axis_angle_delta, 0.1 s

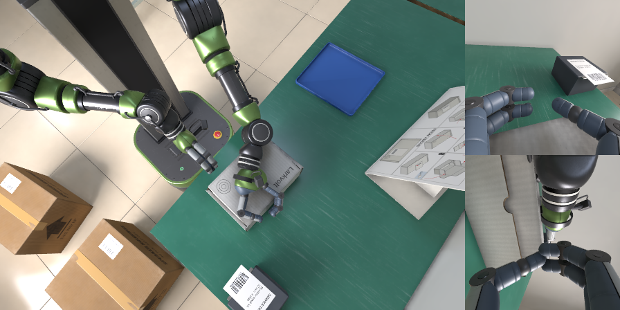R 485 -65 123, 97 0 -22, 22 0 97, 0, tips 0 -5 129, 12 4 131, -12 5 131. L 682 -55 92, 88 -33 -35, -32 -94 10, 22, tips 0 20 129, 12 -19 130, -12 -19 130. Base. Camera 721 -118 846, -30 16 -94, 70 70 -11

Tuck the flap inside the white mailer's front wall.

right position: 0.0 0.0 0.0; thumb: 0.0 0.1 0.0; index: 0.0 -0.1 -0.1; middle: 0.0 0.0 0.0
left position: -0.3 0.2 -0.4; rotation: -1.00 -0.01 0.08 1.3; gripper: 2.3; thumb: 0.0 0.0 0.0; index: 0.0 0.0 0.0; middle: 0.0 0.0 0.0
base: 0.0 0.0 0.0
